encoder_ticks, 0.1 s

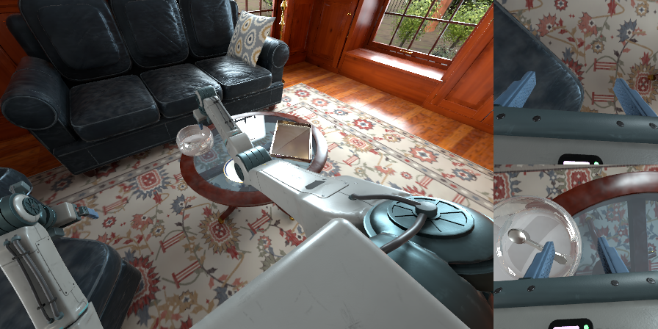R joints 59 5 44 -1 -76 -6, 881 -321 518, 45 -9 -89, 1 -99 11, 59. L joints 25 0 110 0 -110 0, 619 241 523, 42 0 -91, 0 -100 0, 110. Torso joints 331. Camera 121 -45 1048, 58 -39 -72, -55 -83 0
2719,2107,2551,2039,1187,1980,59,2334,2050,3301,2051,793,2050,110,331

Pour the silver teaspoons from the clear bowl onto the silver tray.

2731,2114,2455,2063,1287,1946,42,2333,2050,3300,2051,794,2050,110,331
